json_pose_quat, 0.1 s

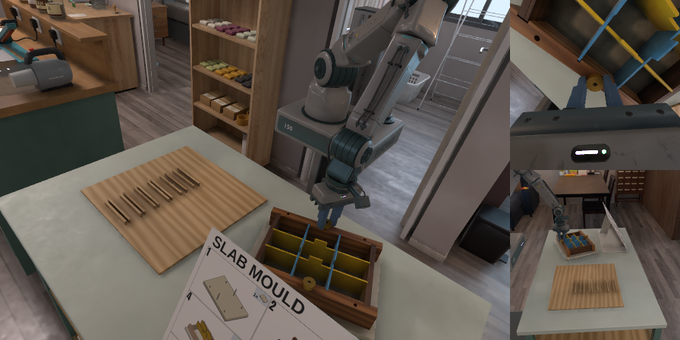R 422 259 889, 0 0 -100, 91 -42 0, 26. Base. Camera 1005 471 1454, -63 -50 -59, -67 74 9
{"arm": {"position": [0.422, 0.259, 0.889], "rotation": [0.000, -0.843, -0.538, -0.001], "gripper": 0.026}, "base": [0.000, 0.000, 0.000]}

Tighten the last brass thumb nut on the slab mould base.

{"arm": {"position": [0.423, 0.258, 0.889], "rotation": [0.000, -0.845, -0.534, 0.000], "gripper": 0.042}}
